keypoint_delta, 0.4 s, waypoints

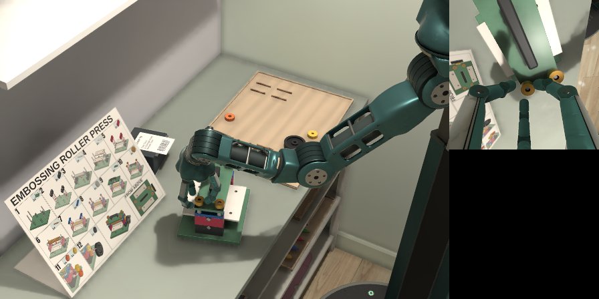R -60 1163 1172, 0 100 0, 42 0 -91, 36, tips 0 -25 152, 24 14 154, -22 13 152. Base. Camera 1303, 1 65 76, 100 -1 0

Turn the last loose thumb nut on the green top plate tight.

R491499487501499497497499505t500500500i498499499m500500500 B500500500
